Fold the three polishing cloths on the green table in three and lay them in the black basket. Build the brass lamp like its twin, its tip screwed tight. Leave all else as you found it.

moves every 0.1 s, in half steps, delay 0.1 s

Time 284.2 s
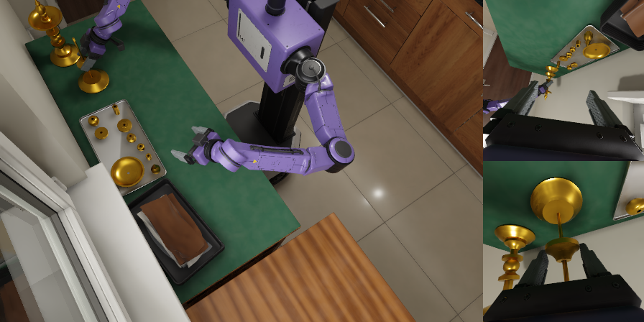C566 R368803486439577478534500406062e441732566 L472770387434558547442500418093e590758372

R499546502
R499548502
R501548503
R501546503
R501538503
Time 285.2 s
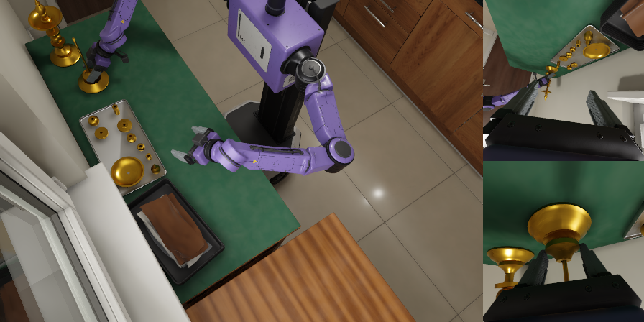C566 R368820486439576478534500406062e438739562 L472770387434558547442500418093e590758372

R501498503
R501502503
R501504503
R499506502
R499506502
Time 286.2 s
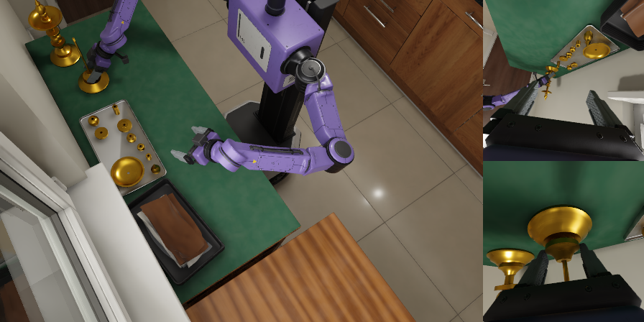C566 R368821486440577478534500406062e438739562 L472770387434558547442500418093e590758372

hold
R499498502
R500500500
R500504500
R500504500
R500502500
hold
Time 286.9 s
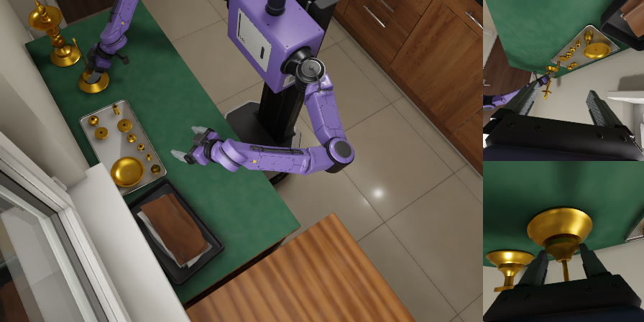C566 R368822486440577478534500406062e438740562 L472770387434558547442500418093e590758372

hold
R500500500
R500502500
R502504501
R502504501
hold
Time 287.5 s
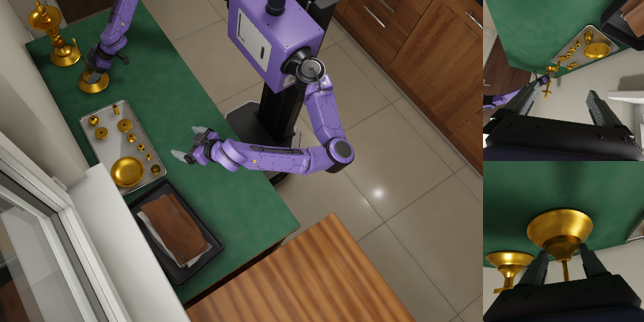C566 R368823486439576478533500406062e438740562 L472770387434558547442500418093e589758372

hold
R502502501500500500500
hold
hold
R500498500500500500500
hold
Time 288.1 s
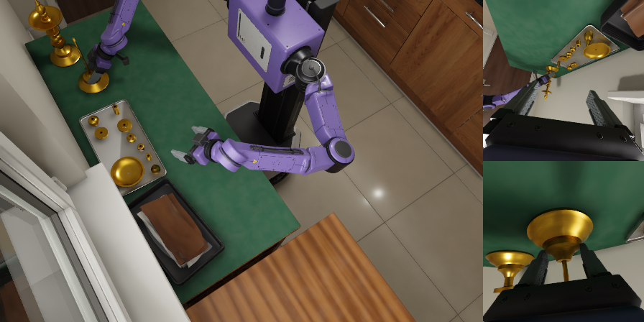C566 R368823486439576478534500406062e438740562 L472770387434558547442500418093e590758372

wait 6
R502498501500500500514
R500500500
hold
hold
hold
hold
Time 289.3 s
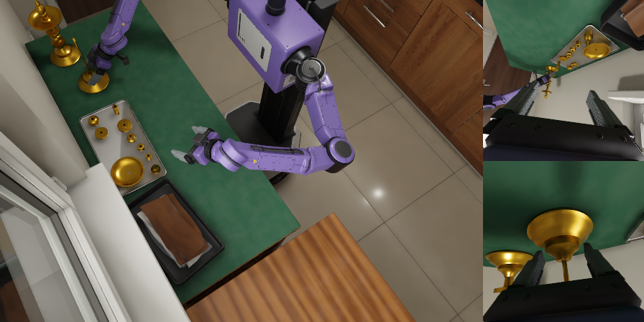C566 R368823486439576478534500406076e438740561 L472770387434558547442500418093e590758372

R512494507
R526486511
R542472520
R550462522
R555458520501500498500
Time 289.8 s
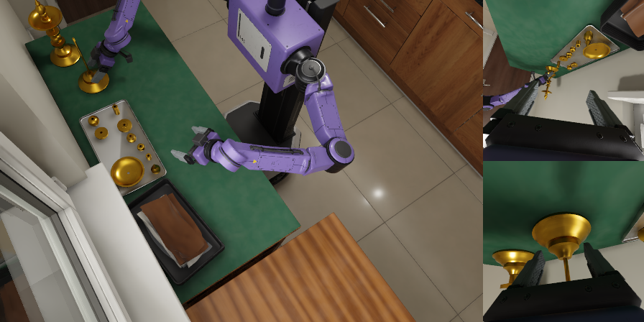C566 R372820488439576478534500406076e439738565 L472770387434558547442500418093e590758372

R553460515501500498497
R551462507501498498500
R547464498501494498495
R549464481500488500500
R555464464500486500494
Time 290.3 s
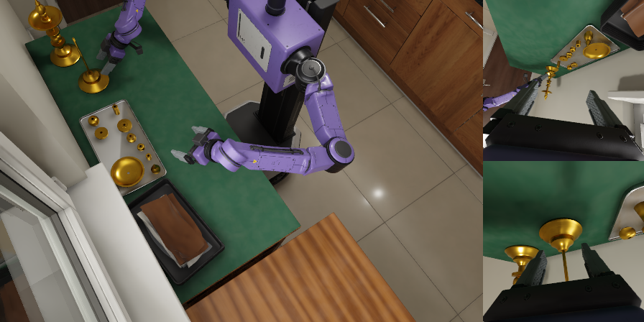C566 R384811490440577477536500407068e443734573 L472770387434558547442500418093e589758372

R566464444500484500500e501480485
R572462428501484498494e496476469
R579464415501484498500e493474453
R582466405500484500495
R580472400500484500500
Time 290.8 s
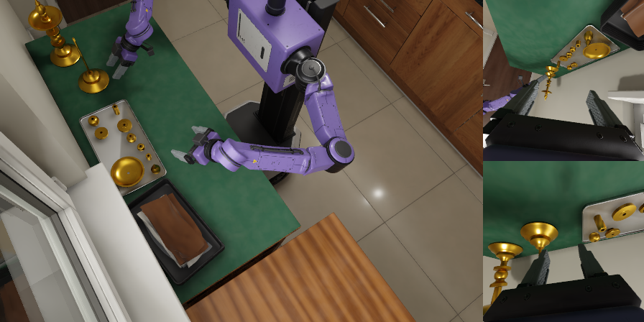C566 R399803476443577470546500411050e444729570 L472770387434558547442500418093e589758372

R580476397500482500494
R572482398500482500500
R566488401498482499500
R559496402498484499500
R557506401498486499497e497504412
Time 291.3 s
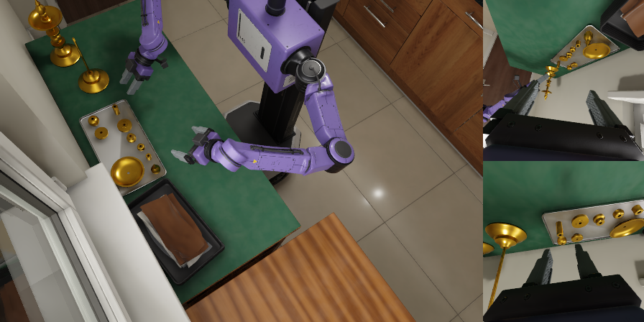C566 R415799454447577463557500418045e442723552 L472770387434558547442500418093e589758372

R555516396500486500500
R556526390500486500500
R554534386500486500500
R553540383498486499496
R548544388498486499500
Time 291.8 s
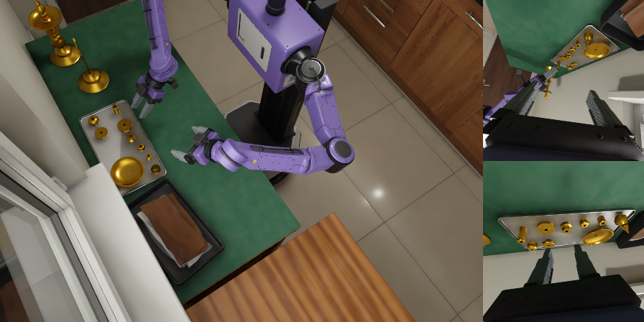C566 R427804430451577459565501424037e443725530 L472770387434558547442500418093e589758372

R544548392497486501500
R536548402499486502500
R530548414499486502496e520556429
R519544431498486499500
R509542448498486499500
